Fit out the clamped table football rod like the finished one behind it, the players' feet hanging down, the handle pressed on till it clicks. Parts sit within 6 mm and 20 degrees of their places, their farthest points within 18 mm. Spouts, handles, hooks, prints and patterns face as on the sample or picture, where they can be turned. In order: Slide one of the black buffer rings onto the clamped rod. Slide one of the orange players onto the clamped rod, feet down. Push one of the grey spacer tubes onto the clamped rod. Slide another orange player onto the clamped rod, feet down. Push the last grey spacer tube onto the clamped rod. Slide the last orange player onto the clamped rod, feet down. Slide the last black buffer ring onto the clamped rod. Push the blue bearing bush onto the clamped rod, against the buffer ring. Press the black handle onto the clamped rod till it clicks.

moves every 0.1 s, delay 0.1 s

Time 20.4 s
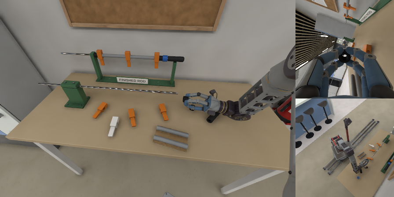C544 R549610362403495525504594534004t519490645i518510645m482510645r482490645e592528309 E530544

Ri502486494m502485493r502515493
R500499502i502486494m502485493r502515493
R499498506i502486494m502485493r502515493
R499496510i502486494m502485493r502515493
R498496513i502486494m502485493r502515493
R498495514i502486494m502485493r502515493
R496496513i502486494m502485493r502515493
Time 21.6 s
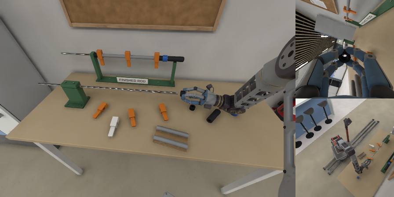C544 R547607370403495525504594534004t519490645i518510645m482510645r482490645e588529311 E530544

R495500500i502486494m502485493r502515493
R495501501i502486494m502485493r502515493
R495500500i502486494m502485493r502515493
R494500501i502486494m502485493r502515493
R494500501i502486494m502485493r502515493
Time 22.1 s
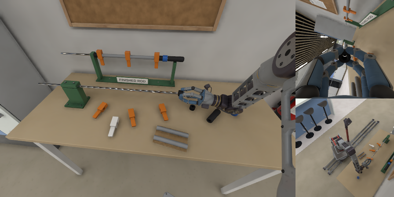C544 R544607370403495526504594534004t519490645i518510645m482510645r482490645e586528311 E530544

R493500501i502486494m502485493r502515493
R492500501i502486494m502485493r502515493
R493499501i502486494m502485493r502515493
R496499501500500500500i502486494m502485493r502515493
Ri502486494m502485493r502515493
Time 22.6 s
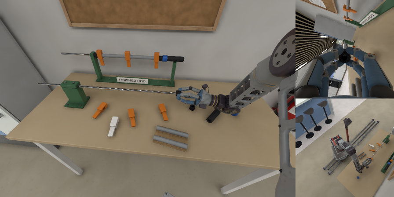C544 R541607370403495525504594534004t519490645i518510645m482510645r482490645e585528311 E530544

Ri502486494m502485493r502515493
Ri502486494m502485493r502515493
R497500501i502486494m502485493r502515493
R493500502i502486494m502485493r502515493
R487500502i502486494m502485493r502515493
R480499503i502486494m502485493r502515493
R474499503i502486494m502485493r502515493
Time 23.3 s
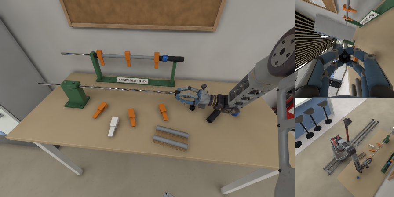C544 R539607371403495525504594534004t519490645i518510645m482510645r482490645e584528312 E530544

R471500504i502486494m502485493r502515493
R471500504i502486494m502485493r502515493
R473500503i502486494m502485493r502515493
R476499503i502486494m502485493r502515493
R480499503t499509496i500485493
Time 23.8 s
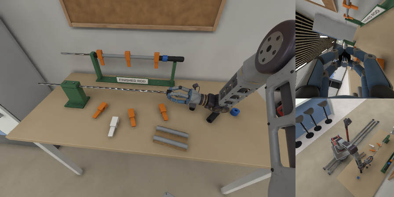C544 R528607372403495525504594534004t519490645i518510645m482510645r482490645e576527314 E530544

R484500502
hold
R494500501
hold
hold
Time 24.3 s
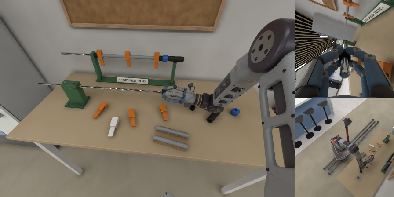C544 R523607372403495525504594534003t519491645i518510645m482510645r482490645e573526315 E530544

hold
R500500500
hold
hold
hold
R500500500
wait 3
Rt499506497i500490495m500490495r500510495
Rt500502499i500497499m500497499r500503499
Rt500499500i500501500m500501500r500499500
hold
Rt500499500m500501500r500499500
Rt500499500i500501500m500501500
Rt500496500i500503500m500504500r500497500
Rt499492501i500508500m500509500r500491500
Rt499490501i500510501m500510500r500490500
Rt499494501i500510501r500490500
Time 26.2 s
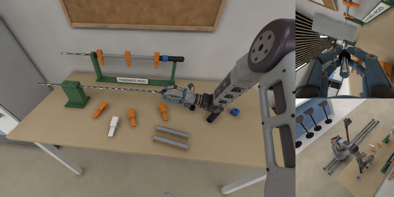C544 R523607372403495525504594534013t520485645i518514645m482514646r482486646e573526314 E530544

Ri500503501m500503501r500497501
R502500500m500500501
R507499499t500496500i500502500m500503500r500498500
R519499498t500493500i500506500m500507500r500494500
R531500497501500499500t500492500i500508500m500509500r500492500
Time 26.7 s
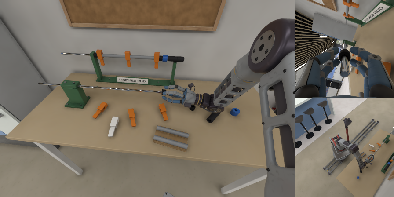C544 R523607372403495525504594534027t519479646i518522646m482521647r482478647e573526314 E530544

R542500495503499498500t500494500
R546499493506499496500
R538498490510497493500
R526497488513495490500
R515497487515493488500
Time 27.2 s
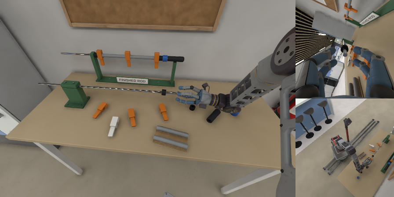C544 R542607369403498524508591541044t519470646i518529647m482530646r482471647e585526310 E530544

R509496487515493487500
R504497487515492487500
R502496488514491487500
R501497489514490487500
R499496490514490487500
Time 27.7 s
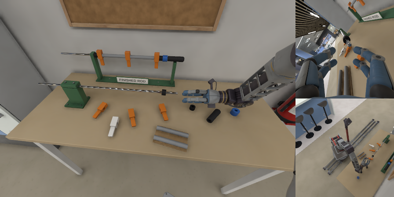C544 R547606363402515513519574564044t519470646i518530647m482530646r482471647e587519305 E530544

R497497490513490487500
R497498491513490487500
R497498492513490487500
R496498492513489488500
R495498492513489488500
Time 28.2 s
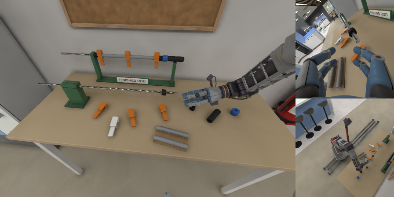C544 R546605358406535502521552583044t519470646i518530647m482530646r482471647e582510301 E530544

R495498493513489488500
R495498494513488488500
R494499495512488488500
R493500495512488488500
R494499494512487489500
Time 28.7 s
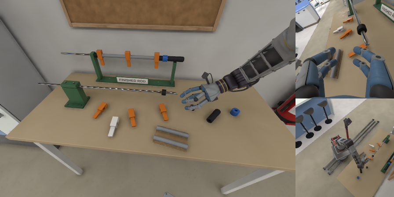C544 R544605354416553494511528595044t519470646i518530647m482530646r482471647e575502296 E530544

R494499495512487489500
R494500496512487489500
R492500496512487489500
R493501496512486489500
R493500496512486490500
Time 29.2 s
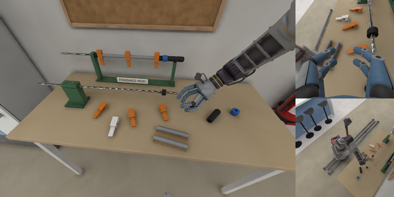C544 R541605351429570490493507599044t519470646i518530647m482530646r482471647e568496292 E530544

R493501497512486490500
R492501498512486490500
R492501498511485490500
R493501497511485490500
R493502498511485491500
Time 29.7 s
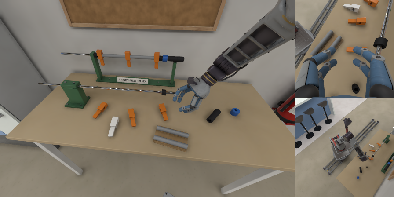C544 R538606350445583490468490594044t519470646i518530647m482530646r482471647e561490287 E530544

R493502498511485491500
R492503499511485491500
R492502499511485491500
R493503499510484491500
R493504500510484491500
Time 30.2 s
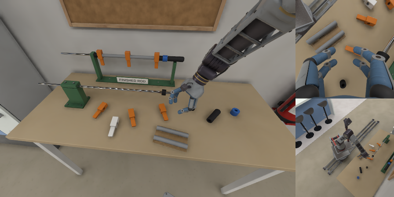C544 R535607349460591494445481581044t519470646i518530647m482530646r482471647e554486282 E530544

R493504500511484492500
R492504500511484492500
R493504501510484492500
R493505501510484492500
R493506501510483492500
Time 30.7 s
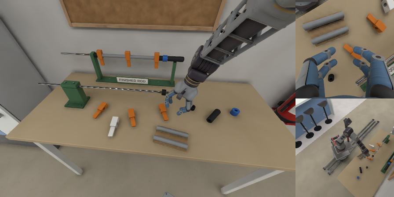C544 R532610350475597503420478556044t519470646i518530647m482530646r482471647e549484279 E530544

R493506501510483492500
R493506502510483492500
R493506503510483492500
R493508503509483492500
R494509504509483493500
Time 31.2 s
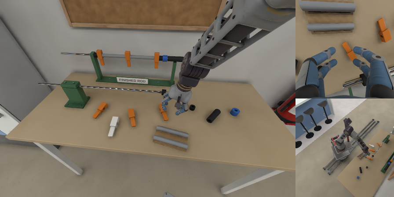C544 R529612351485598513406482529044t519470646i518530647m482530646r482471647e544483277 E530544

R494510504509483493500
R494510504509483493500
R494512505509483493500
R494515506509483493500
R495516507507485494500
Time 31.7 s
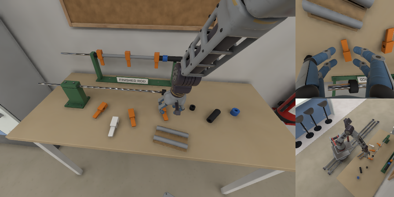C544 R526618353492596526400493494044t519470646i518530647m482530646r482471647e540484278 E530544

R497514505504490496500
R499510503
R500505502501499500500
R500501501
R500500500500500500500
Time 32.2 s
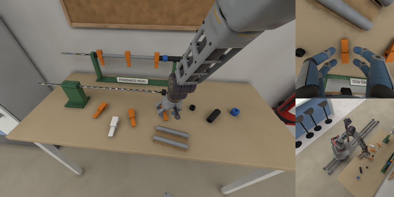C544 R524623356493595531402500479044t519470646i518530647m482530646r482471647e538487282 E530544

hold
hold
R500502500
R500510503
R499518506
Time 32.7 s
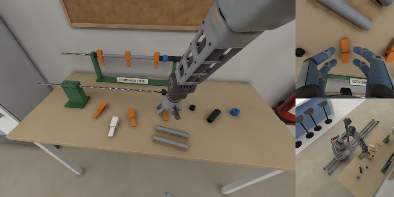C544 R524624356493595532402500479044t519470646i518530647m482530646r482471647e538487282 E530544

R499522508
R499519507
R499515505
R499511504
R499508502
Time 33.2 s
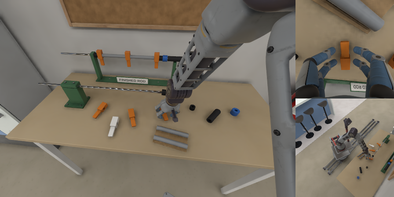C544 R524633359493595531402500479044t519470646i518530647m482530646r482471647e537493290 E530544

R500506502
hold
R500501501
hold
hold
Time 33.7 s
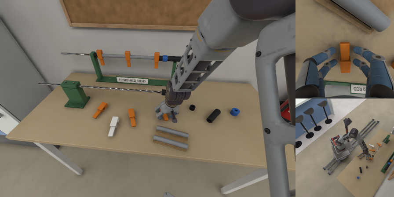C544 R523635360493595531402500479044t519470646i518530647m482530646r482471647e537495292 E530544

hold
Rt500501500i500498500m500499500r500502500
Rt500505500i500495500m500495500r500505500
Rt500508500i500492500m500492500r500509500
Rt500510500i500489500m500489500r500511500
Rt500511500i500489500m500488500r500511500
Rt500503499i500493498m500493498r500507498
Rt500514493i500477489m500474488r500526488
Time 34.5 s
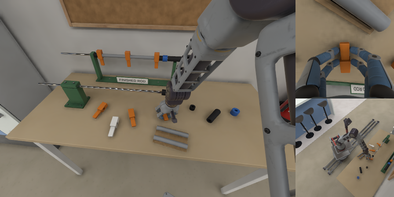C544 R523635360493595532402500479023t519481646i518519647m482523647r482478647e537495292 E530544

Rt500528483i500459472m500455471r500545470
R500499500t500537475i500451461m500447458r500554456
R500495499t500536477i500452463m500448460
R501491499502500499500t500535477r500553458
R506488499507502501500t500534478
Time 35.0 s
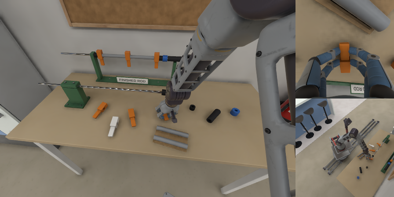C544 R523635359493595531402500479017t519484644i518516644m482521645r482480646e537494291 E530544

R511488499513505503500r500552459
R517490500516508505500
R517493502517508505500
R519495503518508504500
R518494502519508502500
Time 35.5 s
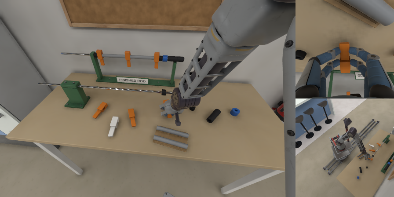C544 R529629360492586551401498488017t519484644i518516644m482521645r482480646e540490287 E530544

R518493501519508501500
R518492502519508499500
R518491502520508498500
R517489502520507497500
R517487501520507498500
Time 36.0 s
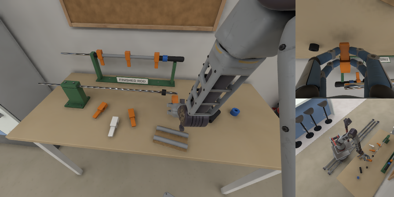C544 R538625362500565576400499501017t519484644i518516644m482521645r482480646e541493290 E530544

R516486502520506499500
R515484502521505499500
R512482502521504498500
R505485501516503498500
R498490501510501499500
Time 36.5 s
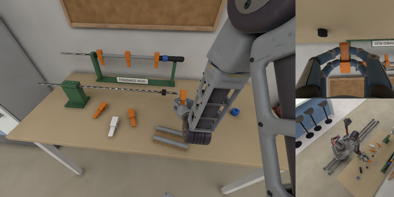C544 R546618363509538592400500510017t519484644i518516644m482521645r482480646e541500298 E530544

R496495501505500500500
hold
R500500501501500500500
hold
hold
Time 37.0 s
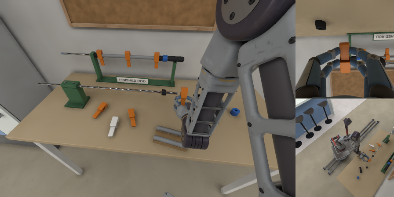C544 R546614364511526596401499511017t519484644i518516644m482521645r482480646e539503301 E530544

R498500500
R497501500500501500500
R495501500
R495501501500501499500
R494500501
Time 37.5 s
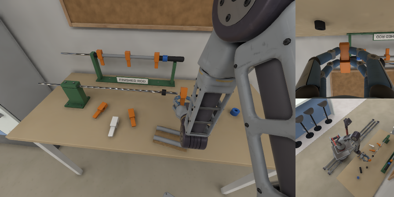C544 R545614364511526596401500512017t519484644i518516644m482521645r482480646e538503301 E530544

R494500501
R494500500
R494500500
R494500500
R494500501
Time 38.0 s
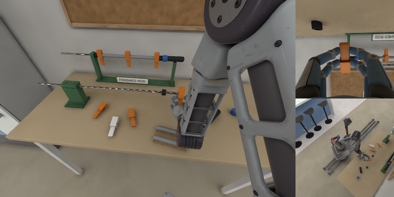C544 R542614364512526596401500512017t519484644i518516644m482521645r482480646e535503301 E530544

R494500501
R494500501
R494500501
R494500501
R494500501
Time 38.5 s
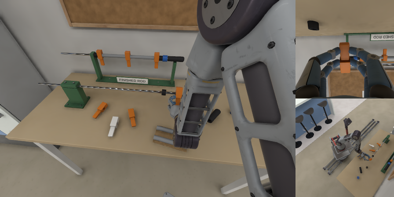C544 R539614364512526596401500512017t519484644i518516644m482521645r482480646e532504300 E530544

R494499501
R494499501
R494500500
R494500500
R495500501
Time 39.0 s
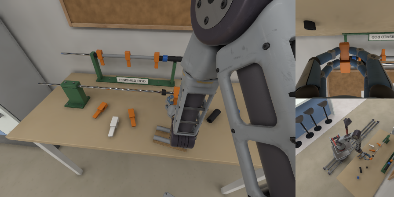C544 R536614365512526596401500512017t519484644i518516644m482521645r482480646e530503299 E530544

R495500501
R494500501
R493500500
R494500501
R496500500
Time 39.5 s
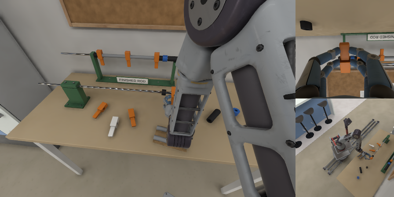C544 R533614365512526596401500512017t519484644i518516644m482521645r482480646e527503299 E530544

R497500500
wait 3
Rt500526486i500461476m500456473r500544472
Rt500510496i500485494m500483494r500518494
Rt500499500i500500501m500500501r500500501
hold
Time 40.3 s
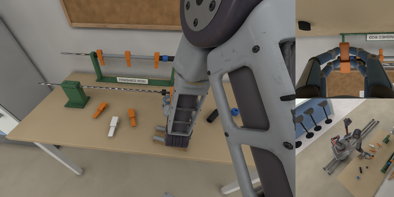C544 R532614365512526596401500512018t519483644i518517645m482521646r482480646e526504299 E530544

Ri500500499m500500499r500500499
R500500501t500500499i500500499m500500499r500500499
Rt500498500i500502499m500502499r500498499
Rt500497500i500503500m500503500r500497500
Rt500497500r500497500
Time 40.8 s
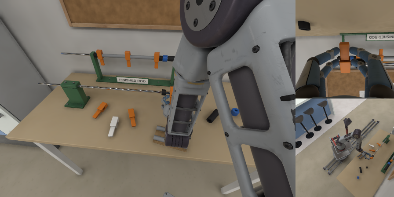C544 R532614365512526596401500512023t519480644i518519645m482524646r482477646e526504299 E530544

Ri500504500
R500500499t500497501i500504501
R499498494t500497501i500504501r500499500
R498497487499500501500t500497502i500501501r500501500
R498495481497501503500t500500501i500497500m500496500r500504500
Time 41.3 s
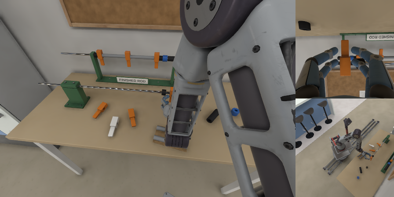C544 R532614365512526596401500512032t519477645i518524645m482526646r482474646e526503298 E530544

R499496479495501507500t500513497i500480494m500480494r500521494
R500497483492503511500t500501501i500500501m500499501r500501501
R502500489489504514500t500508498i500489497m500489497r500511497
R502501493488505516500t500494502i500510503m500509503r500490503
R503503493488506516500
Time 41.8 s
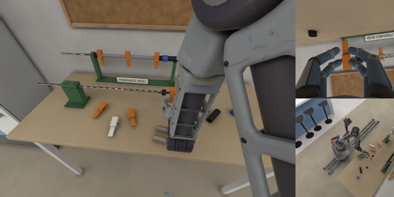C544 R531613356511537592402488516021t519480646i518517645m482518645r482483645e527495290 E530544

R502503493488506516500
R502502493488506516500
R502502494489506517500
R502502495489506517500
R501502495489506517500
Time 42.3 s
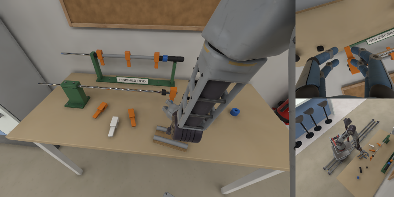C544 R532615352507557582411466531031t519477647i518524646m482523646r482476647e534486281 E530544

R501501494489507517500
R500502494489507516500
R500502494488508516500
R500502494487508515500
R500502493487509513500
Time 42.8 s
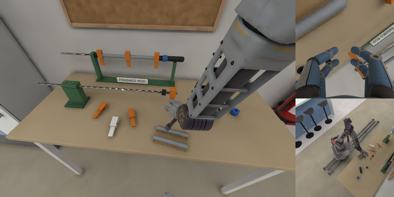C544 R532616349497572569428450549031t519476647i518524646m482523646r482476647e540482274 E530544

R499502493486509511500
R498502493486510509500
R498502493485511507500
R497502492485511506500
R496501492486511505500
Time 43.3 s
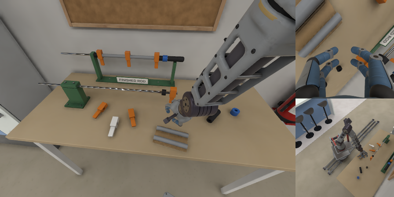C544 R531618345493586551448453571031t519476647i518524646m482523646r482476647e542479270 E530544

R496502492486511504500
R495502492486512503500
R496502492486513502500
R495502491486513502500
R495502490486514503500
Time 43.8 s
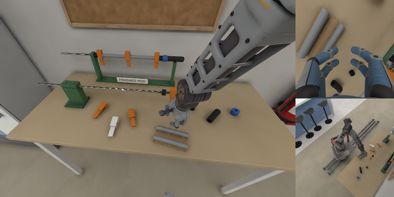C544 R530619340496595530467470590031t519476647i518524646m482524646r482476647e541480270 E530544

R494502490486514504500
R494502490486515504500
R494503490486515504500
R494502489486515504500
R493503488486516503500
